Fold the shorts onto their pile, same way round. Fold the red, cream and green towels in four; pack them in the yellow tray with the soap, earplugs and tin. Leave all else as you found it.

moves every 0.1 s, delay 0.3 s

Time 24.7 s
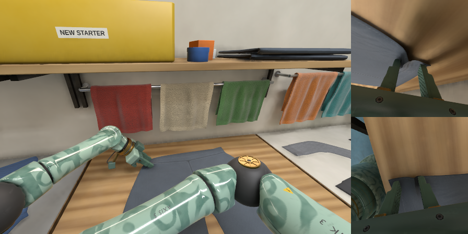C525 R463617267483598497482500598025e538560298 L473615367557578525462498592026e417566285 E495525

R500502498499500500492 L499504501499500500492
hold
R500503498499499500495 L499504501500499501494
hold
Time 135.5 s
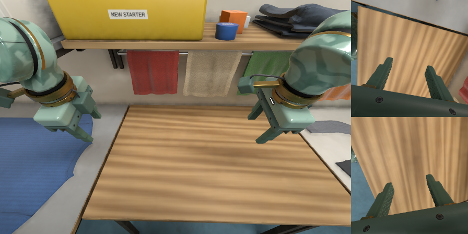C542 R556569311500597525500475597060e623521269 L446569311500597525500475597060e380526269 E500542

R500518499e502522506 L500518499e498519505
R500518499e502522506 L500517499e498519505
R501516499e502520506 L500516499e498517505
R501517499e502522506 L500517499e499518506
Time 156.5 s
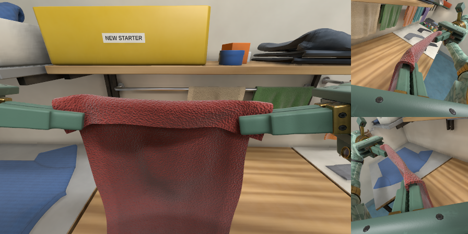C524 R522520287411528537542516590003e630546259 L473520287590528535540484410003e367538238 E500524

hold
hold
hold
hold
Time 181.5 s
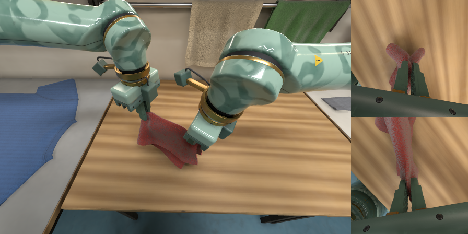C548 R513575297478596517545494589008e598527290 L479574313500600505546495589007e411508286 E500548

R502481501502487499500 L498480486502487500500
R502478501502490499500 L499478488502490500500
R501474500503491499500 L499474490502491499500e498484489
R501471500503493499500 L499471491503492499500
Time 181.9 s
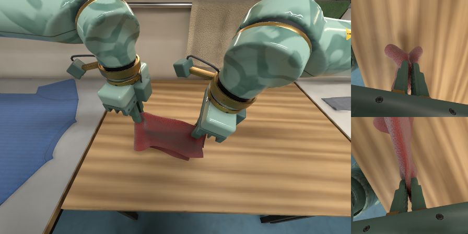C548 R515567298476596516523490597008e600522288 L478567306501600509524491597007e408504282 E500548

R500467501503493499500 L499467491503493499500
R500465501503493499500 L500466492503493499500
R500466501503494499500 L500467494502494499500
R500469500503495499500 L500469495502495500500
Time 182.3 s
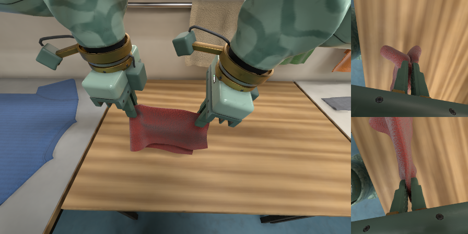C548 R515556298475595516512486598008e600515286 L477556302500599513512487598007e407497277 E500548

R500476500502496499500 L500475497502496500500
R500483500502497499500 L500484498501497500500
R500491500 L500492499501498499500
hold
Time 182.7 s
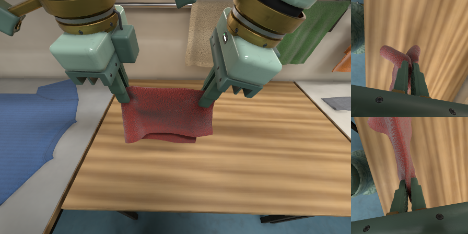C548 R515542299474595518503482598008e599508284 L477542300500599516504484599007e407491273 E500548

L500499499500499500500
hold
hold
hold
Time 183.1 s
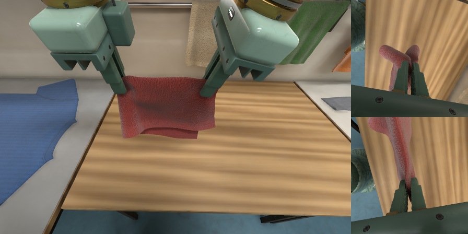C548 R515539299475595518501481598008e598506283 L477539299501599517502483598007e407490272 E500548

hold
hold
hold
hold
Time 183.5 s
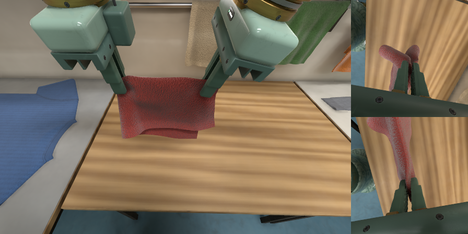C548 R515539299475595518501481598008e598507283 L477539299500599517502483599007e407490272 E500548

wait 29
R500498499 L500498499
R500495499e500497499 L500495499501499500500e500496498
R500491498e500493497 L500491499e500493498
R500488498e500489495 L500488499e500491497
R500485498e500485493 L500485498e500488496
R500482499e500482492 L500482499e501485495
R499478499501499500500e500480492 L500479499e501483495
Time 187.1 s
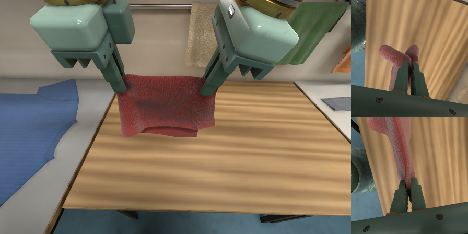C548 R515539300475595518501481598008e598506283 L477539300500598517502483598007e408490272 E500548

R500476498e499478491 L500476499e501481494
R500475499501500500500e499477491 L500474499e502479493
R500476499e499477491 L500476499501499500500e502479493
R500477499e499478491 L500478499e501479493
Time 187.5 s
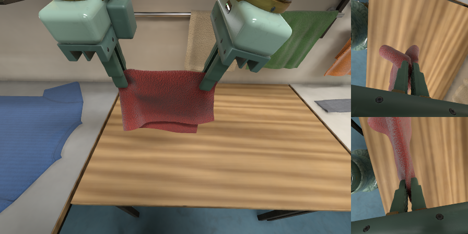C548 R515538304475595519501481598008e598505284 L477538304500598517502483598007e408490274 E500548

R500478499e499478492 L500478499e501480493
R500479500e499479492 L500479500e502481494
R500481500e499481493 L500481500e501482495
R500481499e499480493 L500481499e501481495
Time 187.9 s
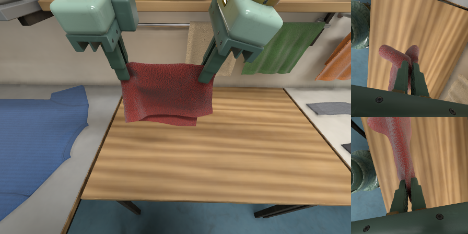C548 R515537308475595519502481598008e597505285 L477537309500598518502482598007e409491276 E500548

R499479499e499478493 L500479499e502479494
R500477499e499478492 L500477499e502479494
R500478499e499479493 L500479500e502480495
R500479500e499479493 L500479500e502480495
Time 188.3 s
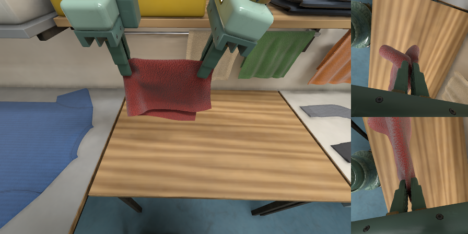C548 R515538313475595519501481598008e597505286 L477538313500598518502482598007e410491278 E500548

R500479500e499479493 L500478500e502480495
R500479499e499479494 L500479499e502481495
R499480499e499480494 L500480499e501481495
R499479500e499480494 L500479500e501480495
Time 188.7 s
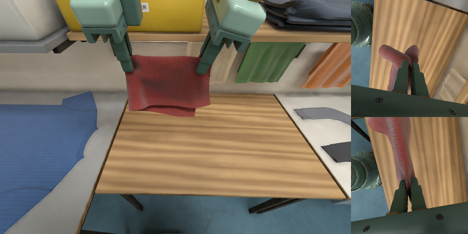C548 R515538317475595519502481598008e596504288 L477538317500598518502482598007e411492280 E500548

R500480500e499480495 L500480500e502481496
R500480500e499480495 L500480500e502481496
R500481500e499480495 L500481500e501481496
R500480499e499480495 L500480499e501481496
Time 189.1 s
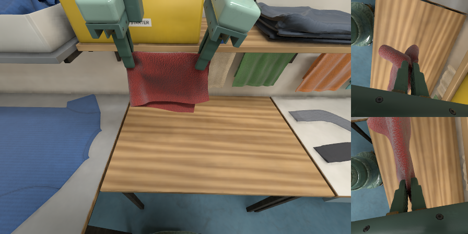C548 R515538320475595519501480598008e595505289 L477538321500598518502482598007e412492282 E500548

R500480499e500480495 L500481499e501481497
R500479499e499479495 L500479500e502480497
R500479500e499479495 L500479500e502480497
R500478500e499479495 L500478500e502480496
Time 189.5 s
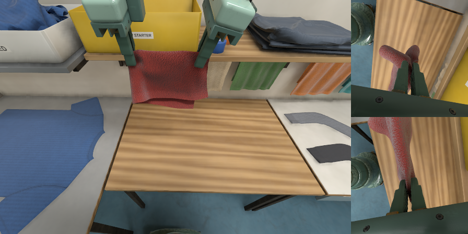C548 R515538324475595519501480598008e595504290 L477538324500598518502482598007e412493283 E500548

R500481500e499481496 L500481500e501481497
R500480500e499480496 L500480500e501480497
R500479500e499479496 L500478499e501480497
R500479499e499479496 L500479499e501481498
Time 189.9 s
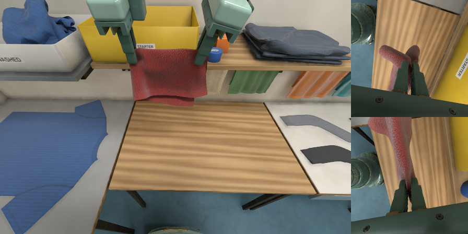C548 R515538326475595519502480598008e594504291 L477538327500598518501482598007e413493285 E500548

R500479499e499479497 L500479500e501480498
R499479500e499479497 L500479500e502479498
R499477500e498478497 L500478500e502479497
R500479499e499479497 L500479500e502481498
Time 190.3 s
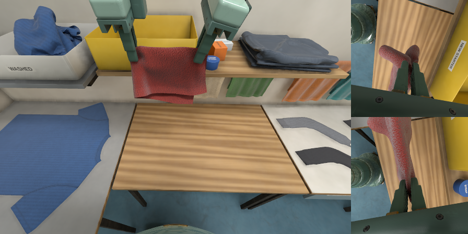C548 R515539329475595519502480598008e594505292 L477539329500598518502482598007e414494286 E500548

R500480500e500480497 L500480500500500500500e501481498
R500480500e500480498 L500480499e501481498
R500479500499500500500e499479498 L500479499e501480499
R500478499e500478497 L500478500e501479499
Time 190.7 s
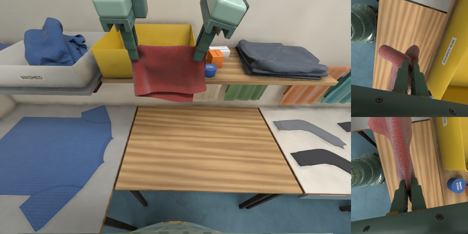C548 R515539331475595519501480598008e593504293 L477539332500598518502482598007e415494287 E500548

R500479500e500478497 L500479500e501479499
R500482500e501480498 L500481500e500481500
R500484500e501481499 L500484500e500482501
R500487499e501485499 L500487500e500486500
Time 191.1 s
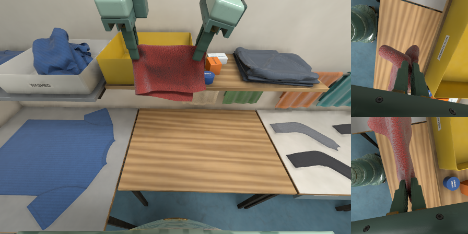C548 R515539333475595519502481598008e592504293 L477539333500598518502482598007e415494288 E500548

R500491499e501491499 L500491499e500492500
R500494500e501495499 L500494499e500496500
R500496500e501497499 L500496500500499499500
R500498500500499500500
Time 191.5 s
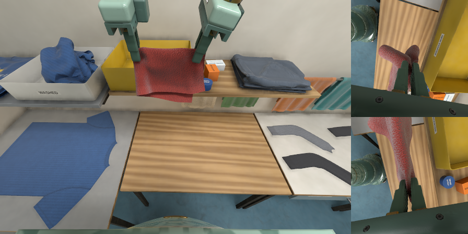C548 R515541334475595518502481598008e592506294 L477541334500598518502482598007e415497289 E500548

hold
L500499499500500500500
hold
hold
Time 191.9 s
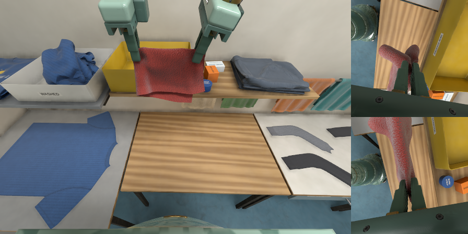C548 R515541334475595518501482598008e592506294 L477541335500598517501483598007e415497289 E500548

hold
R500499499
hold
hold
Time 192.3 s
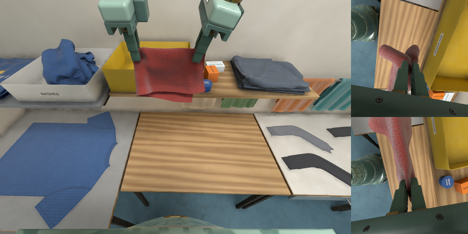C548 R515541334475595518501482598008e592506294 L477541335500599517502483598007e415497289 E500548

hold
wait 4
B501500500
B504500502
B509500505
